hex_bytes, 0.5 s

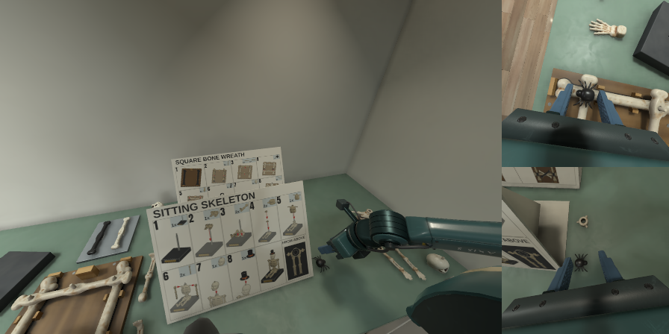R 243 489 302, -22 90 38, 85 -1 52, 48. L -529 509 27, -42 90 -11, -24 1 97, 46. Base. Camera 570, 0 55 84, 100 0 0

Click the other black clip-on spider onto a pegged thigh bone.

6AC6FBA0B7F58177F98F78A18E341D71381899B94A800800800
